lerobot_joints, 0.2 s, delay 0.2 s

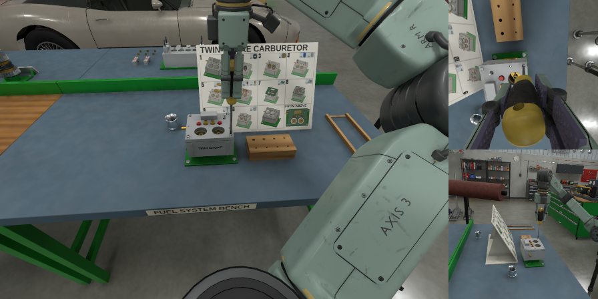R joints 43 121 -65 91 124 -111 -41, 650 94 1121, 1 0 -100, -98 -21 -1, 30. Torso joints 600. Base. Head 13 45. Camera 235 18 1333, 69 15 -70, 22 -98 0
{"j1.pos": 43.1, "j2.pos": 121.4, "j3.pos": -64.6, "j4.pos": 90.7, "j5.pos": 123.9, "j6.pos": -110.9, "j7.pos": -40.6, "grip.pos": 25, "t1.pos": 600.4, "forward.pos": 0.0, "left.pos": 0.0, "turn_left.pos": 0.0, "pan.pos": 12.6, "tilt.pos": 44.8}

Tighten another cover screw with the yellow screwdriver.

{"j1.pos": 43.1, "j2.pos": 121.6, "j3.pos": -65.2, "j4.pos": 90.6, "j5.pos": 124.0, "j6.pos": -110.6, "j7.pos": 12.9, "grip.pos": 19, "t1.pos": 601.3, "forward.pos": 0.0, "left.pos": 0.0, "turn_left.pos": 0.0, "pan.pos": 12.6, "tilt.pos": 44.8}
